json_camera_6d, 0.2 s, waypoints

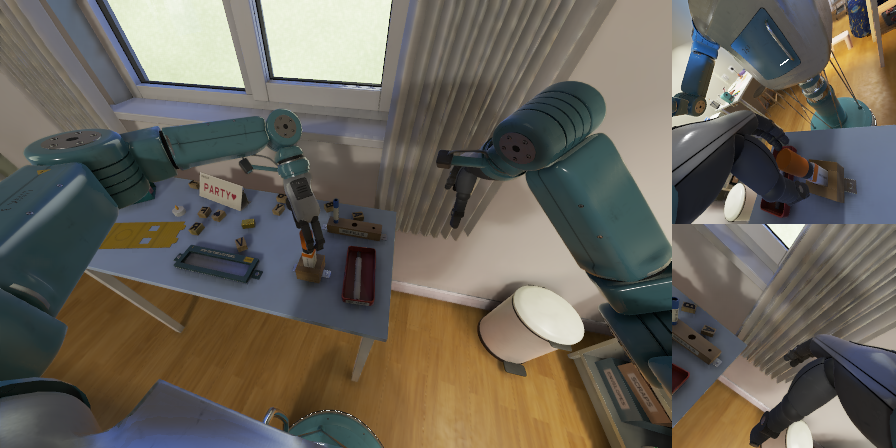R 238 -45 455, 0 69 73, 29 -70 66, 96, tips 15 -12 123, 21 106 124, 4 106 125. L -68 25 513, 0 68 73, -50 -63 59, 62, tips 16 -8 124, 23 -85 125, 7 -85 125. Base. Camera 547, 0 -69 -73
{"right": {"position": [0.238, -0.045, 0.455], "rotation": [-0.958, -0.208, 0.196, 0.286, -0.697, 0.658], "gripper": 0.096, "thumb": [0.015, -0.012, 0.123], "index": [0.021, 0.106, 0.124], "middle": [0.004, 0.106, 0.125]}, "left": {"position": [-0.068, 0.025, 0.513], "rotation": [-0.868, 0.361, -0.341, -0.497, -0.633, 0.594], "gripper": 0.062, "thumb": [0.016, -0.008, 0.124], "index": [0.023, -0.085, 0.125], "middle": [0.007, -0.085, 0.125]}, "base": [0.000, 0.000, 0.000]}

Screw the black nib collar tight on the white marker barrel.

{"right": {"position": [0.238, -0.045, 0.455], "rotation": [-0.958, -0.208, 0.196, 0.286, -0.697, 0.658], "gripper": 0.096, "thumb": [0.015, -0.012, 0.123], "index": [0.021, 0.106, 0.124], "middle": [0.004, 0.106, 0.125]}, "left": {"position": [-0.088, -0.024, 0.476], "rotation": [-0.688, 0.528, -0.498, -0.726, -0.496, 0.477], "gripper": 0.062, "thumb": [0.016, -0.009, 0.124], "index": [0.023, -0.084, 0.125], "middle": [0.007, -0.085, 0.125]}, "base": [0.000, 0.000, 0.000]}
